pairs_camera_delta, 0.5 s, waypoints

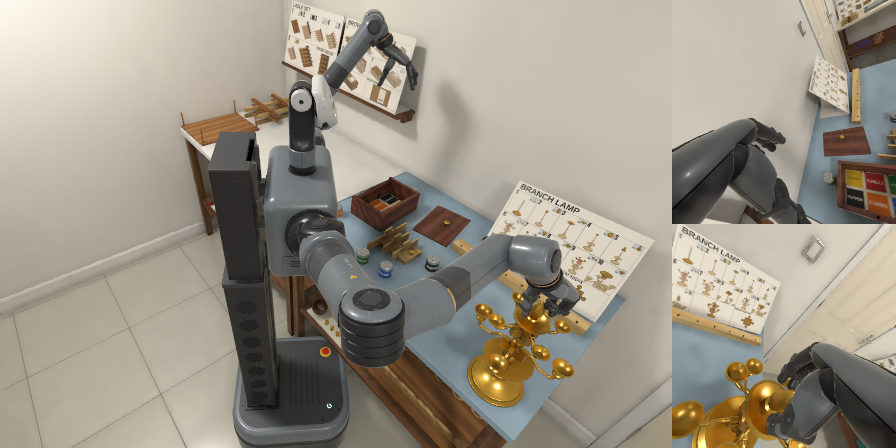R 451 190 844, -5 77 64, 98 -8 18, 43, tips 17 17 123, 26 76 125, 6 76 124, -13 40 66. L 219 -506 1375, -4 77 63, -99 -11 6, 96, tips 17 13 122, 29 -106 123, 6 -107 125, -18 -107 121. Base. Camera 966, 5 -77 -63

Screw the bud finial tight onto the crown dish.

R: position x=-9 y=-67 z=-23 grip=+14 thumb thumb_x=+0 thumb_y=-8 thumb_z=+1 index index_x=+1 index_y=+9 index_z=+0 middle middle_x=+0 middle_y=+9 middle_z=+0 ring ring_x=+0 ring_y=+0 ring_z=+0 | L: rotation rx=+0.0 ry=-0.1 rz=+0.1 thumb thumb_x=+0 thumb_y=+0 thumb_z=+0 | base forward=+0 left=+0 turn_left=+0.0
